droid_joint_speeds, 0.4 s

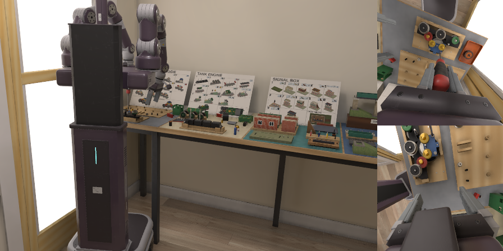R joints 4 -2 92 68 45 24 -120, 368 -147 113, 9 29 -95, 96 -28 0, 94. L joints -26 29 30 89 -1 33 19, 423 13 197, -1 1 -100, 14 99 1, 30. Torso joints 825. Base. Camera -1618 -545 507, 96 8 -26, 9 -100 3

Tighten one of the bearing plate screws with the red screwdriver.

[0.00, 0.00, 0.00, 0.00, 0.00, 0.00, 0.00, 0.00, 0.00, -0.01, 0.01, 0.02, 0.02, -0.02, -2.02, 0.78, -0.001, 0.000, 0.000, 0.000]
